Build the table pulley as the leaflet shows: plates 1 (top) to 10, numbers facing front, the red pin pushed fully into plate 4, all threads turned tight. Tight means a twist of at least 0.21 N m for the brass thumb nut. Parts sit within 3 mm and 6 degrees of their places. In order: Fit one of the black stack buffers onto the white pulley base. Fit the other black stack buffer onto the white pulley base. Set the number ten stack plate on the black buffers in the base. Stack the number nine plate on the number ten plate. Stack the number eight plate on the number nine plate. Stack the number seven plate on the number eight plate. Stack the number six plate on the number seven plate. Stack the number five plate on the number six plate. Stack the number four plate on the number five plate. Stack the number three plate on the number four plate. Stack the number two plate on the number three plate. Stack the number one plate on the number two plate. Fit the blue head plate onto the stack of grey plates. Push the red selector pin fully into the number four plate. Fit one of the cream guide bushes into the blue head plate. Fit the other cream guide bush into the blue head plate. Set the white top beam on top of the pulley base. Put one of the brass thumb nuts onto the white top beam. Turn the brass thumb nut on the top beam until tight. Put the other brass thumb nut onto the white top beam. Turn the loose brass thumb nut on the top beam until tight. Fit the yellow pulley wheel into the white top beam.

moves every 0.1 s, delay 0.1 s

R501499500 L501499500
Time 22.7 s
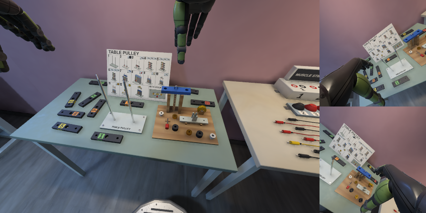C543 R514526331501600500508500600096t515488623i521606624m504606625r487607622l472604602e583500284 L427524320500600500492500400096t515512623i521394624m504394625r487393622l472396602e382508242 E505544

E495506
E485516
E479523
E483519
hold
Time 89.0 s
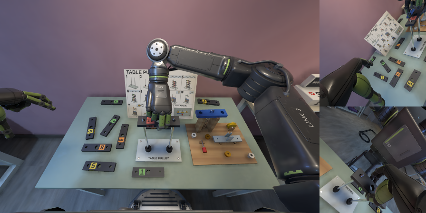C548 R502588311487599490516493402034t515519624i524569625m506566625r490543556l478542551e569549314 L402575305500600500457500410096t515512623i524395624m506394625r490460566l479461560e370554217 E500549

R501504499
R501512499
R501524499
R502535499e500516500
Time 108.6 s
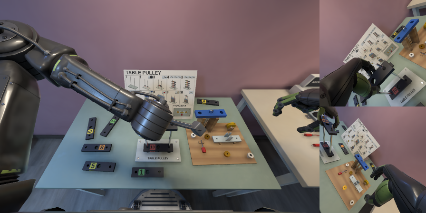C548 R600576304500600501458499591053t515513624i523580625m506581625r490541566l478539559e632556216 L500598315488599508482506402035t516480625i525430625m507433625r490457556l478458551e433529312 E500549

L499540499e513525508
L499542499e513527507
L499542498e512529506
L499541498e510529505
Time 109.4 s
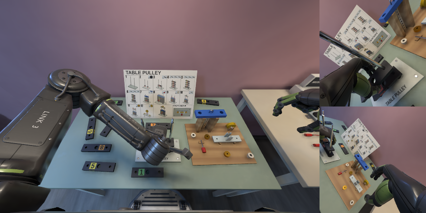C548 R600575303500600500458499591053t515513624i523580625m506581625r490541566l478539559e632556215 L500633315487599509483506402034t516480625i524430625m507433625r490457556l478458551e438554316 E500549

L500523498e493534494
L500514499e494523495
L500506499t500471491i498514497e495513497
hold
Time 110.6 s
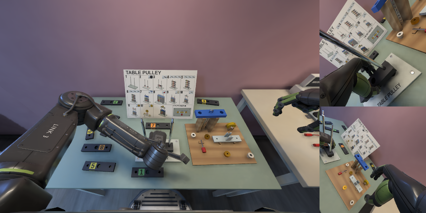C548 R600575304500600500458499591053t515513624i523580625m506581625r490541566l478539559e632556216 L500643315487599509483506402040t516483625i524427626m507430626r490457556l478458551e434572313 E500549

Lt499508500i500490500m500488500r500503503l500502505
Lt499503500i500495500m500492500r500501505l500501504
Lt499499500r500501503l501502504
Lm500501500r500500502l501501504
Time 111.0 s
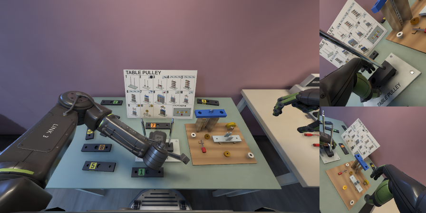C548 R600575304500600501458499591053t515513624i523580625m506581625r490541566l478539559e632556216 L500643315487599508483506402055t515488625i524419626m507419626r490459560l478460555e434571313 E500549

Li500501500r500499504l501501504
Lr500500504l500499503
Ll500500502
Ll500500501
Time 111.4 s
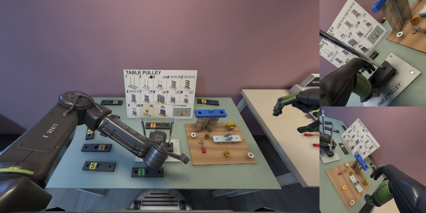C548 R600575304500600501458499591053t515513624i523580625m506581625r490541566l478539559e632556216 L500643315487599508483506402053t515487625i524419626m507420626r490459564l479461559e434571313 E500549

L500492495500500499500r500501501
L501478488499501496500r500501501
L502471473499501495500
L501473454r500500501e519503501
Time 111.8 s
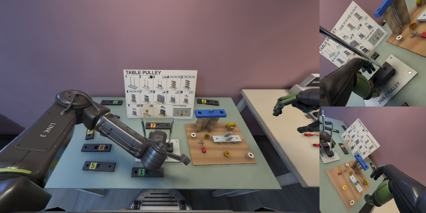C548 R600575304500600500458499591053t515513624i523580625m506581625r490541566l478539559e632556216 L501636309492599508482506402053t515487625i524419626m507420626r490460565l478461559e434570313 E500549

L499481454500505499500t500501500i500498500m500498500e519503502
L494491472500514500500e500493502
L489499490499522500500e477481501
L485502501499527500500t500501500e462472498
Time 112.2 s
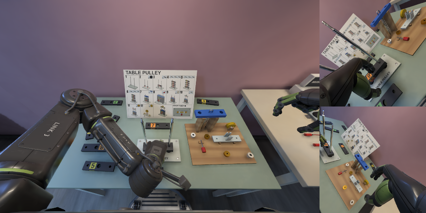C548 R600576304499600501458499591053t515513624i523580625m506581625r490541566l478539559e631556216 L499631296494599509464506407055t515488625i524418626m507418626r490460566l478461559e433567314 E500549

L485503505499529500500e454469495
L485504504499529499500e454470490
L486504501499529499500e452478485
L486504499499529499500e450490478
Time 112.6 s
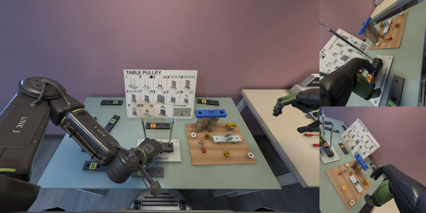C548 R600575304500600500458499591053t515513624i523580625m506581625r490541566l478539559e632556216 L493633298498599510428505430056t515488625i524418626m507418626r490460566l478461559e414555310 E500549

L484504498499530499500e449496472
L480504498499530499500e453496469
L477505497499529499500e464490473
L475505496499529499500e476481479
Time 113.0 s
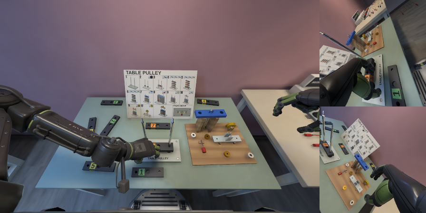C548 R601576304500600501458499591053t515513624i523580625m506581625r490541566l478539559e632556216 L485636297502600508405504468056t515488625i524418626m507418626r490460566l478461559e395553298 E500549

L478503497499524499500e489475489
L486500501500515499500e500476498
L490500503500509500500e506479503
L491500502499508501500e508482504
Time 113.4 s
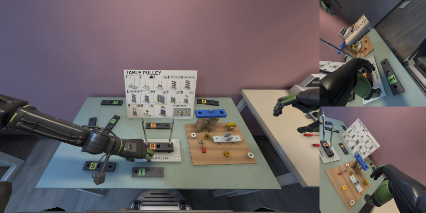C548 R601575304500600500458499591053t515513624i523580625m506581625r490541566l478539559e632556216 L478637297504600507400505494056t515488625i524418626m507418626r490460566l478461559e393543296 E500549

L491500502500507501500e505486502
L490501502500507500500e500494498
L490500503500507500500e495498495
L491499504501507500500e495499495
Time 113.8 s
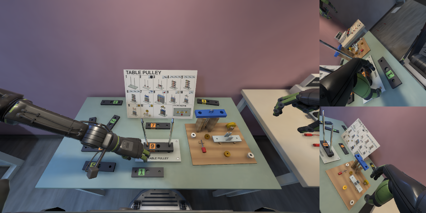C548 R601575304499600501458499591053t515513624i523580625m506581625r490541566l478539559e632556216 L474637298504600506400504505056t515488625i524418626m507418626r490460566l478461559e393540295 E500549

L491500504501507500500e496499496
L490501504500507501500e496500496
L490500504500509500500e491507492
L489500503500510500500e484518486
